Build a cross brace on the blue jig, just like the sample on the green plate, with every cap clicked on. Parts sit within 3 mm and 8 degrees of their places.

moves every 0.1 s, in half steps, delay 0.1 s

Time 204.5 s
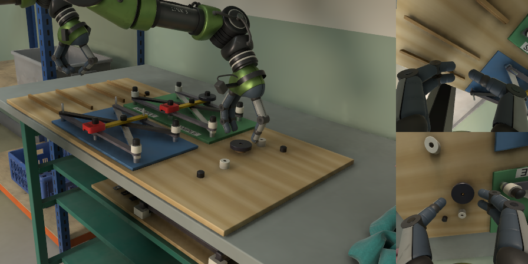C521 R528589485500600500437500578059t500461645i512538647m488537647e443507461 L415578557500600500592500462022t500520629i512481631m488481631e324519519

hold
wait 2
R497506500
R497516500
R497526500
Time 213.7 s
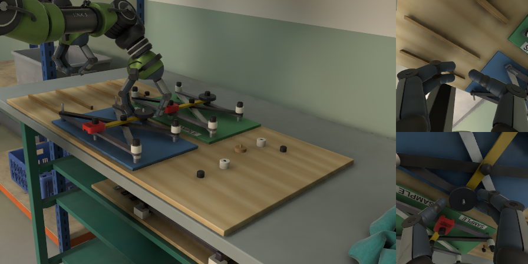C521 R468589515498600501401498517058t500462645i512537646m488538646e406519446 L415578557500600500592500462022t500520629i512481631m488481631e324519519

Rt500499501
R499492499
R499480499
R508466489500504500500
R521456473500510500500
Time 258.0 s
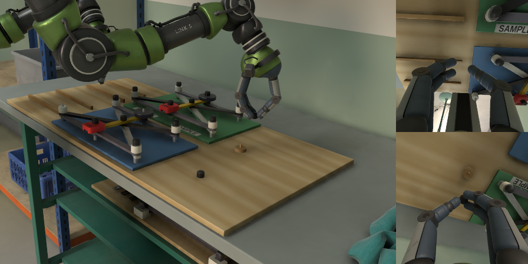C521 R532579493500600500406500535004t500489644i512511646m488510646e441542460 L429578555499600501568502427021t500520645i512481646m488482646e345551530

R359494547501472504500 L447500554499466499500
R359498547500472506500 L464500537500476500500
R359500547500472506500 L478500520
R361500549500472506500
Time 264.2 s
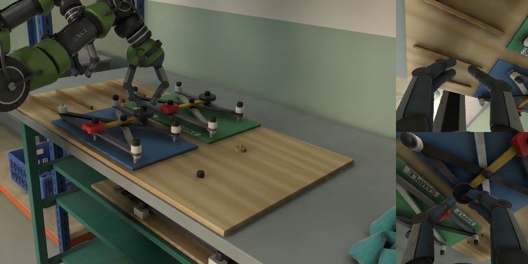C521 R469581515500600500400500491022t500480645i512519647m488519647e405553445 L418578568499600500585500447021t500520645i512481646m488482646e338552529

R511498500
R511498500
R508500500
R504504499
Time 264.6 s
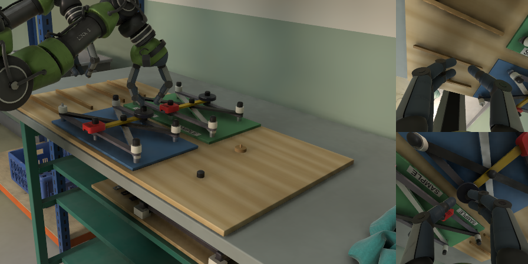C521 R471581515500600500400500491022t500480645i512519647m488519647e406553447 L418578568499600500585500447021t500520645i512481646m488482646e338552529

R500506497
R499508499
R499508499
R499508499
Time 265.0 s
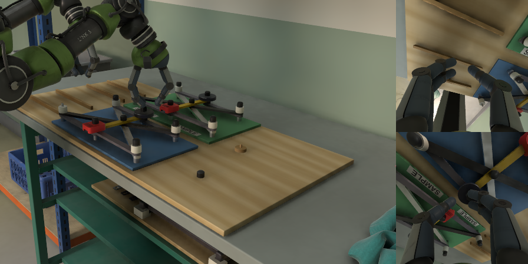C521 R472582515500600500400500491021t500480645i512519647m488519646e406553447 L418578568499600500585500447021t500520645i512481646m488482646e338552529

R499510499
R499512499
hold
R501510499m500500501
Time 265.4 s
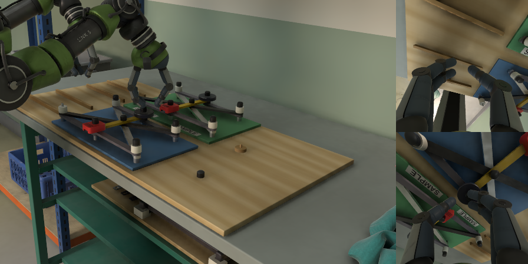C521 R471583515500600500400500491021t500480645i512518646m488518646e406553447 L417578568499600500585500447021t500520645i512481646m488482646e338552529

hold
R497508497
R496506499
R497502497m500501502
R500498497
R500492497
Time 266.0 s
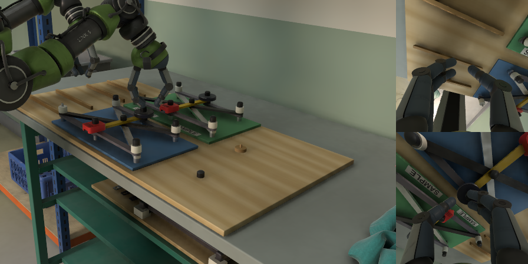C521 R471582515499600500400499491021t500480645i512518647m488518646e406553447 L418578568499600500585500447021t500520645i512481646m488482646e338552529

R500492497
hold
R499496499m500500499
hold
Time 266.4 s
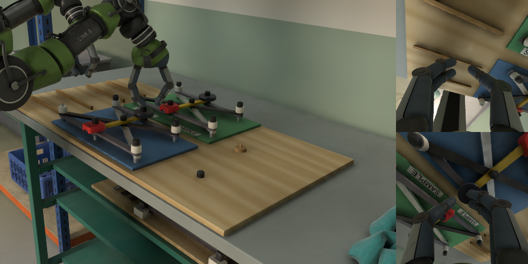C521 R471582515500600500400500491021t500480645i512519647m488519648e407553447 L418578568499600500585500447021t500520645i512481646m488482646e338552529

hold
R503488494
R508478483501504499500
R521478456501514499500
R532484427500524500500
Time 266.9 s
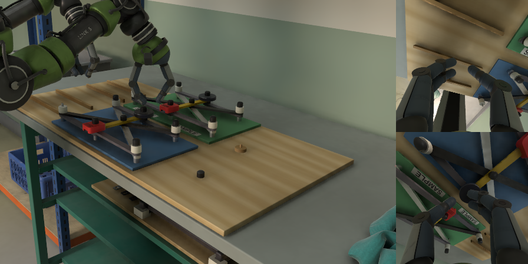C521 R473579513500600500400500492021t500480645i512519647m488519647e407553447 L418578568499600500585500447021t500520645i512481646m488482646e338552529

R545490399500532500500
R556494379500538500500
R562498368500542500500
R565498365499542499500
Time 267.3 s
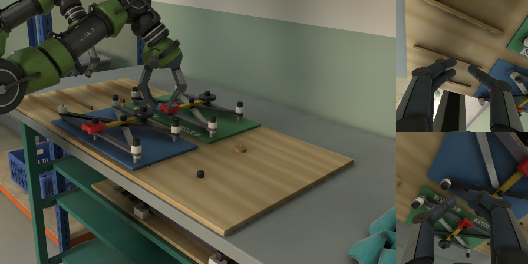C521 R482578495500600501401500513021t500480645i512519647m488519647e405553443 L418578568499600500585500447021t500520645i512481646m488482646e338552529

R565498362499544499500
R565500362499544499500
R563508363499544499500
R560518369497540500500
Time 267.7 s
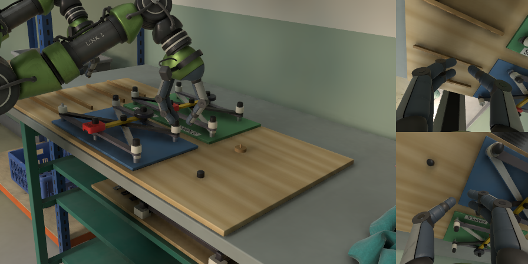C521 R494578470500600501408500539021t500480645i512519647m488519647e405553441 L418578568499600500585500447021t500520645i512481646m488482646e338552529

R551536390497534500500
R538550417499526499500
R522554452497516497500
R510546476
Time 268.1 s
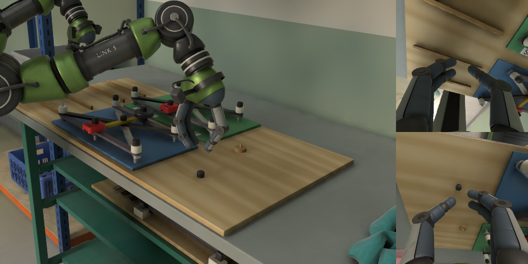C521 R503585452500600501418499557021t500480645i512519647m488519647e408553441 L418578568499600500585500447021t500520645i512481646m488482646e338552529

R501528493499502499500
R499512499
hold
hold
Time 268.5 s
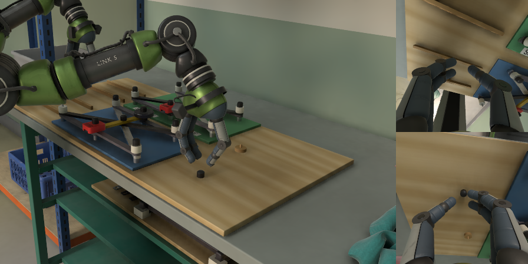C521 R504590450500600500419500559021t500480645i512519647m488519647e407553441 L418578568499600500585500447021t500520645i512481646m488482646e338552529

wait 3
R497504500
R497512500
R499520501
R500524500499502501500
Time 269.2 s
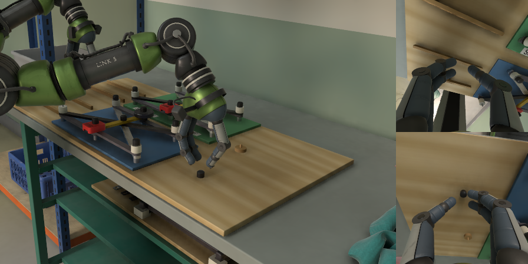C521 R504591450501600500419500559021t500480645i512519647m488519647e407553441 L418578568499600500585500447021t500520645i512481646m488482646e338552529

R500526500
R500526500
R497522500
R497516500
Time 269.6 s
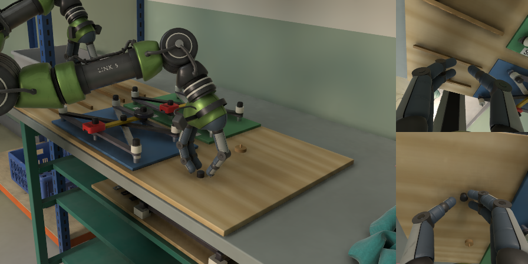C521 R504595450500600499420500559021t500480645i512519647m488519647e407553441 L418578568499600500585500447021t500520645i512481646m488482646e338552529

hold
hold
hold
Rt500504500i500495500m500495500
hold
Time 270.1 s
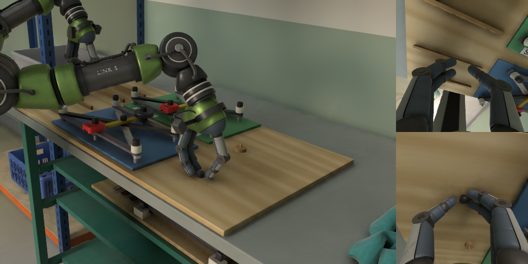C521 R504597450500600500419500559021t500480645i512518647m488519647e406553441 L418578568499600500585500447021t500520645i512481646m488482646e338552529

Rt500504500i500495500m500495500
Rt500504500i500495500m500495500
Rt500504500i500495500m500495500
Rt500504500i500495500m500495500
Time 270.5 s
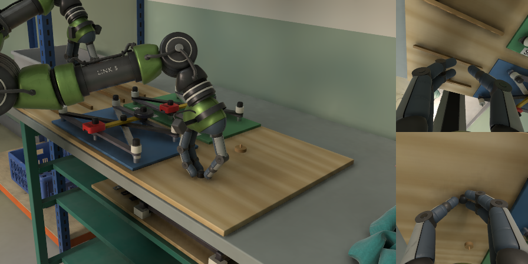C521 R504597450500600500419500559010t500485645i512513647m488513647e406553441 L418578568499600500585500447021t500520645i512481646m488482646e338552529

Rt500499500i500494500m500495500
Rt500503499i500497499m500497499
Rt500509496i500494497m500494497
Rt500516493i500491495m500491495
Ri500490495m500490495
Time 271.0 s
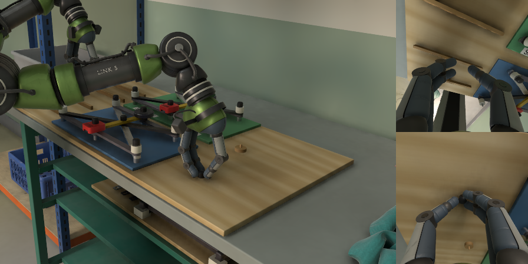C521 R504597450500600500419500559006t500486645i512510647m488510647e406553441 L418578568499600500585500447021t500520645i512481646m488482646e338552529

hold
R496492499i500489496
R496476499
R487456507500496500500
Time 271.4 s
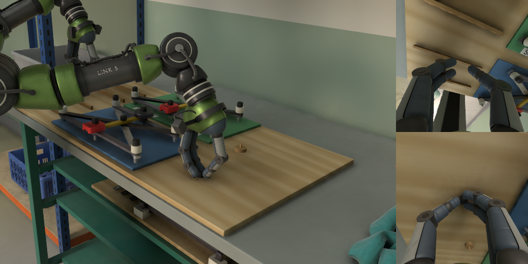C521 R504597450500600500419500559004t500488644i512510646m488509646e406553441 L418578568499600500585500447021t500520645i512481646m488482646e338552529

R475436520500490500500
R450430540501478501500
R420436562501468501500
R398450579501460501500
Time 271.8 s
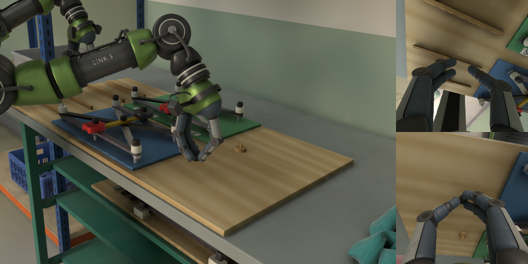C521 R501589453500600500417500556004t500488644i512510646m488509646e404553440 L418578568499600500585500447021t500520645i512481646m488482646e338552529

R385466589501454501500
R381478594501452504500
R378490594501452504500
R380496595501452504500
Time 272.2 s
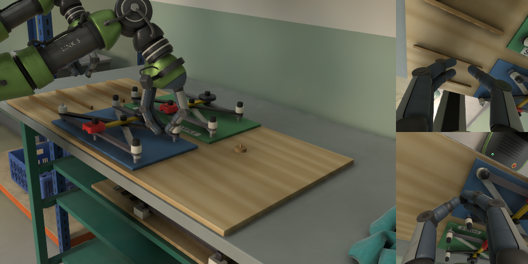C521 R480580469500600500405500530004t500488644i512510646m488509646e393552435 L418578568499600500585500447021t500520645i512481646m488482646e338552529

R380498595501452504500
R380500595503450506500
R380500595503450506500
R380502595501452504500
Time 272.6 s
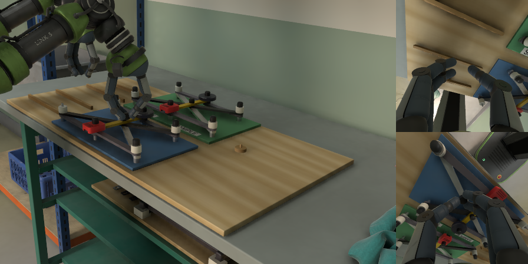C521 R459580487498600499400498500004t500488644i512510646m488509646e389551425 L418578568499600500585500447021t500520645i512481646m488482646e338552529

R378500596501452504500
R378500596501452504500
R380500595500452506500
R388502589500454506500
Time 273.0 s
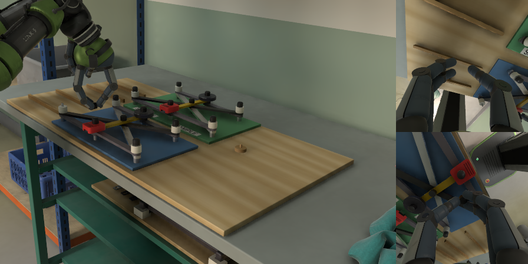C521 R437580504497600498405497470004t500488644i512510647m488509646e396551422 L418578568499600500585500447021t500520645i512481646m488482646e338552529

R401502579500460506500
R422506560501470504500
R447512540501480501500
R471514522501488501500
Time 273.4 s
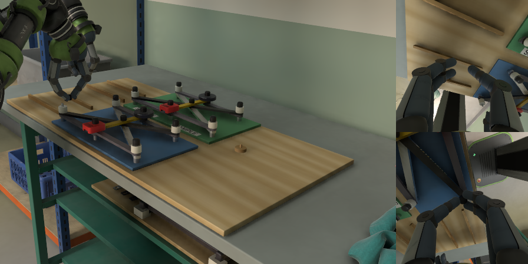C521 R419580518496600496416494447004t500488644i512510647m488509646e401552430 L418578568499600500585500447021t500520645i512481646m488482646e338552529

hold
R496504501
hold
R499500499
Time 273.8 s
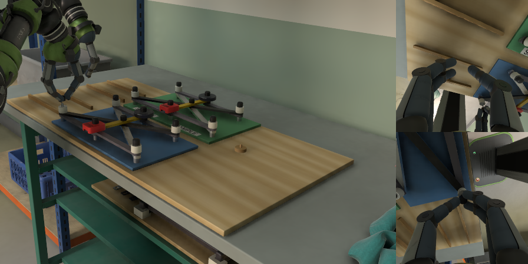C521 R415582521496600496419494442004t500488644i512510647m488509646e401553431 L418578568499600500585500447021t500520645i512481646m488482646e338552529

Rt500512495i500488494
hold
hold
R499500499
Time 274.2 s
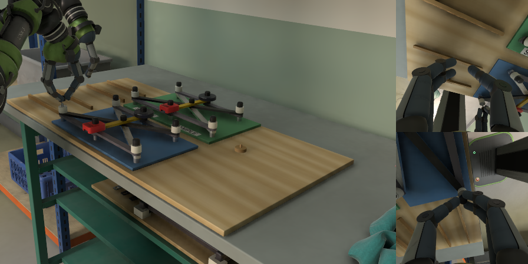C521 R415582521495600496419494442004t500488644i512509646m488509646e401553431 L418578568499600500585500447021t500520645i512481646m488482646e338552529

R499502496
R499506496
R499506496
R499506499
R500504497
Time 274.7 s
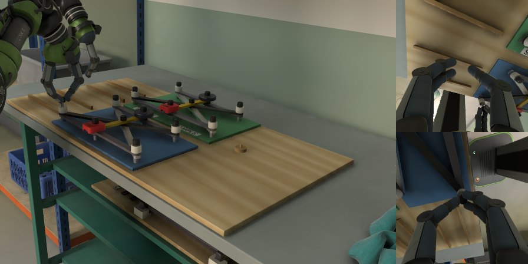C521 R415583521495600496419494442004t500488644i512509646m488509646e401553430 L418578568499600500585500447021t500520645i512481646m488482646e338552529

R501504499
R500502500
R499502501
hold
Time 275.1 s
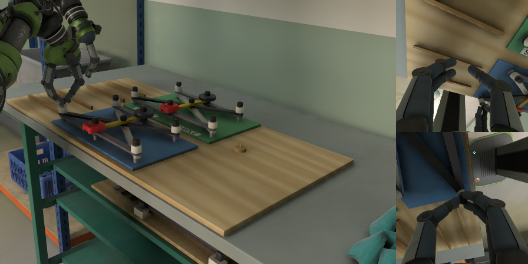C521 R415584521495600496419494442004t500488644i512509646m488509646e401553430 L418578568499600500585500447021t500520645i512481646m488482646e338552529

R497502500
R497500497
R497502497
R500502497
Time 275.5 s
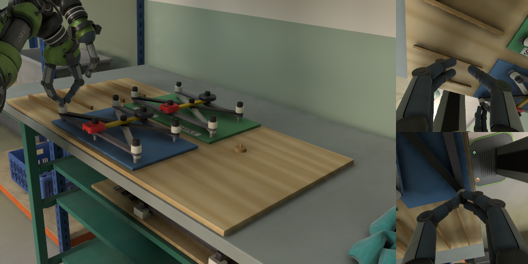C521 R415584521495600496419494442004t500488644i512509646m488509646e401553430 L418578568499600500585500447021t500520645i512481646m488482646e338552529

hold
hold
R499500499
hold
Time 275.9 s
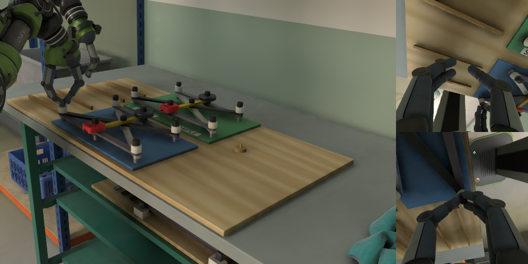C521 R415584521495600496419494442004t500488644i512509646m488509646e401553430 L418578568499600500585500447021t500520645i512481646m488482646e338552529

hold
R499502499
R499506499
R499508499
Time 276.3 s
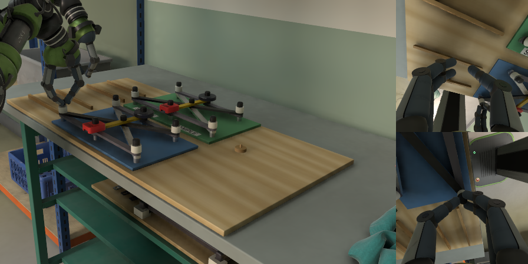C521 R415585521495600496419494442004t500488644i512509646m488509646e401553430 L418578568499600500585500447021t500520645i512481646m488482646e338552529

R499508499
R499510499
R500510497
R500510497
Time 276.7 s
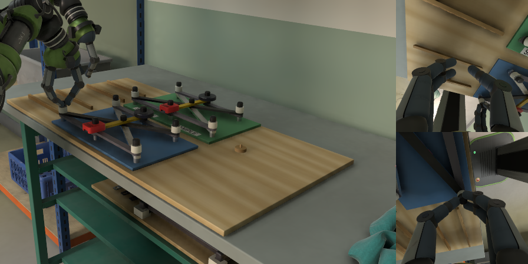C521 R415586521495600497419494442003t500488644i512509646m488509645e401552430 L418578568499600500585500447021t500520645i512481646m488482646e338552529

R500508500
hold
R499508499
R499506499
R499502499
R499496499
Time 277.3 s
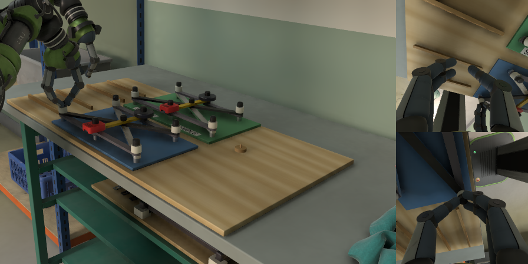C521 R415586521495600497419494442003t500489644i512509645m488509645e401552430 L418578568499600500585500447021t500520645i512481646m488482646e338552529

R499492499
R499492499
hold
hold
R499494499
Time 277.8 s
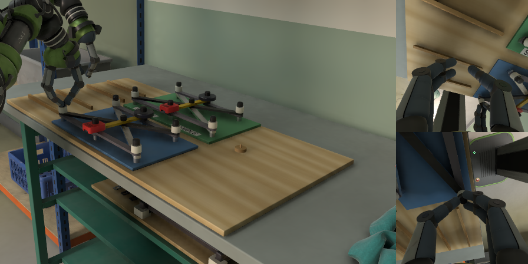C521 R415585521495600496419494442004t500488644i512510646m488509646e401553430 L418578568499600500585500447021t500520645i512481646m488482646e338552529

hold
hold
R499500499
hold
R499498499
hold
R499500499
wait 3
Rt500509497i500492497m500494498
Rt500503499i500498499m500498499
Rt500499500i500501500m500501500
Rt500498500i500502500m500502500
Rt500497500i500503500m500503500
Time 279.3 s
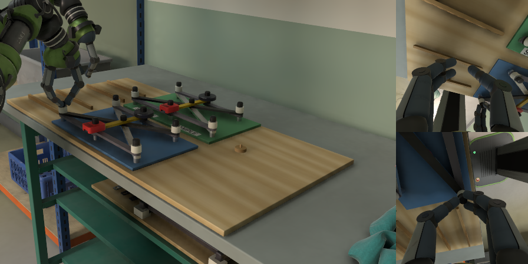C521 R415585521495600497419494442007t500487645i512511646m488510646e401552430 L418578568499600500585500447021t500520645i512481646m488482646e338552529

Rt500496500i500505500m500505500
Rt500486500i500516500m500516501
Rt500479501i500524500m500526501
Ri500519500m500520500
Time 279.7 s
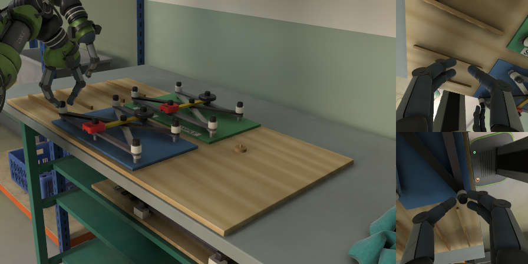C521 R415585521495600496419494442026t500478645i512521646m488520646e401552430 L418578568499600500585500447021t500520645i512481646m488482646e338552529

Rm500511500
hold
hold
R499494499
R500480497
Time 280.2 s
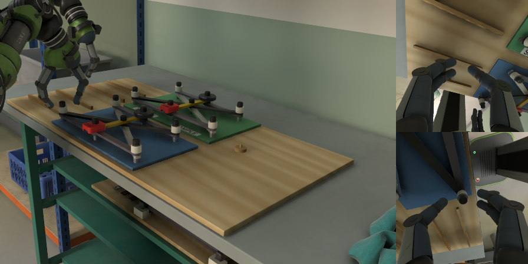C521 R415585521495600496419494442055t500464646i512536646m488535646e401552430 L418578568499600500585500447021t500520645i512481646m488482646e338552529

R506462494500502500500
R520446480500510500500t500499500
R538438461500520500500
R564444437501532499500
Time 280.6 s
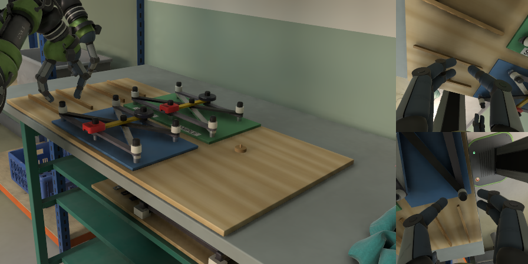C521 R416580520495600497417494444055t500464646i512536646m488535647e401553431 L418578568499600500585500447021t500520645i512481646m488482646e338552529

R585456415500540497500
R599470404500548497500
R603480397500550497500
R606488397500552497500
